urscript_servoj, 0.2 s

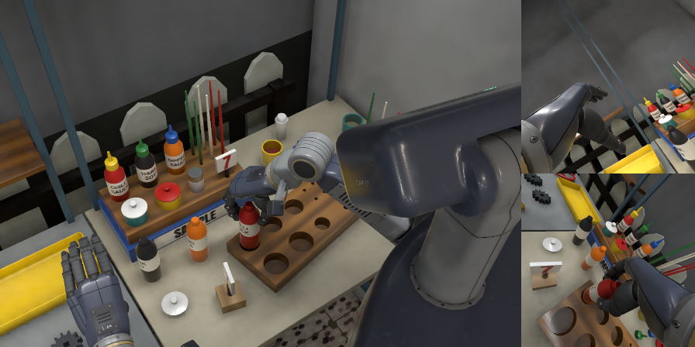R joints 78 24 -77 115 28 -81 -4, 445 -229 132, 1 -1 -100, 97 26 0, 35, tips 16 21 124, 24 70 125, 6 71 125, -10 43 56, -22 42 51. L joints -46 -9 41 112 82 -24 -71, 508 79 255, 75 -44 -50, -43 25 -87, 96, tips 15 12 123, 21 -106 124, 4 -106 125, -13 -107 122, -28 -104 102. Torso joints 640. Base. Camera 2 336 1070, 39 -54 -75, -81 -59 0
servoj([1.3589, 0.4152, -1.3453, 2.0035, 0.4938, -1.4050, -0.0625]) # right
rq_move(163) # right
set_thumb([0.016, 0.021, 0.124]) # right
set_index([0.024, 0.070, 0.125]) # right
set_middle([0.006, 0.071, 0.125]) # right
set_ring([-0.010, 0.043, 0.056]) # right
set_little([-0.022, 0.042, 0.051]) # right
servoj([-0.8046, -0.1637, 0.7218, 1.9461, 1.4245, -0.4199, -1.2362]) # left
rq_move(0) # left
set_thumb([0.015, 0.012, 0.123]) # left
set_index([0.021, -0.106, 0.124]) # left
set_middle([0.004, -0.106, 0.125]) # left
set_ring([-0.013, -0.107, 0.122]) # left
set_little([-0.028, -0.104, 0.102]) # left
set_torso([0.640])
set_base([0.000, 0.000, 0.0000])

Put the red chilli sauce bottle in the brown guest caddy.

servoj([1.3894, 0.3865, -1.3704, 1.9905, 0.4763, -1.3848, -0.0892]) # right
rq_move(202) # right
set_thumb([0.018, 0.043, 0.118]) # right
set_index([0.023, 0.059, 0.123]) # right
set_middle([0.006, 0.059, 0.121]) # right
set_ring([-0.011, 0.043, 0.056]) # right
set_little([-0.022, 0.041, 0.051]) # right
servoj([-0.8044, -0.1643, 0.7219, 1.9462, 1.4256, -0.4199, -1.2368]) # left
set_base([0.000, 0.000, -0.0001])
